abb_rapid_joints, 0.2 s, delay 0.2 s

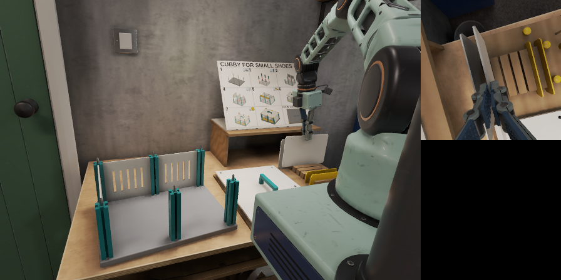R joints 35 59 15 62 -28 58 78, 601 -354 161, 0 -21 -98, -100 2 0, 3. Torso joints 402. Base. Camera -166 328 453, 89 -32 -33, -32 -95 4
MoveAbsJ [34.7,58.7,14.6,61.9,-27.6,57.8,77.7], vmax, fine, tool0;
g_MoveTo 2.9;
Set_torso [402.0];
Set_base [0.0,0.0,0.0];

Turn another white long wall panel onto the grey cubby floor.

MoveAbsJ [33.8,46.5,17.6,77.1,-28.4,55.2,77.7], vmax, fine, tool0;
g_MoveTo 0.0;
Set_torso [403.4];
Set_base [-0.2,0.0,0.0];
